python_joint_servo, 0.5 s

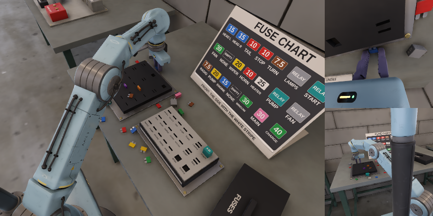R joints -28 49 1 47 -32 100 3, 641 314 9, 2 0 -100, 9 100 0, 23. Torso joints 312. Base. Camera 251 -274 585, 37 51 -78, 82 -57 2
arm.servo_j([-0.491, 0.853, 0.018, 0.816, -0.565, 1.752, 0.057])
arm.gripper.move(0.023)
torso.move(0.312)
base.move(0.000, 0.000, 0.000)

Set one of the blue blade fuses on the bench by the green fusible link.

arm.servo_j([-0.490, 0.848, 0.018, 0.827, -0.562, 1.743, 0.059])
arm.gripper.move(0.010)
